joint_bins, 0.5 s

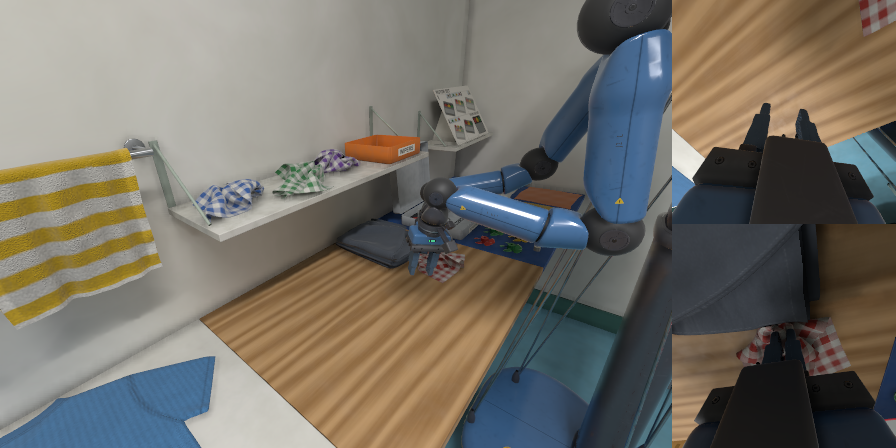R joints -25 19 60 -1 -76 28, 502 -23 823, 5 0 -100, -3 -100 0, 9. L joints 13 -16 120 2 -94 -58, 366 274 938, 17 0 -99, -70 -71 -12, 38. Torso joints 814. Base. Camera 25 942 1408, 63 -66 -41, -74 -67 -6

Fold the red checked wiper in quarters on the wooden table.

128 129 125 128 129 128 96 128 128 128 128 128 128 104 128 128 128 128
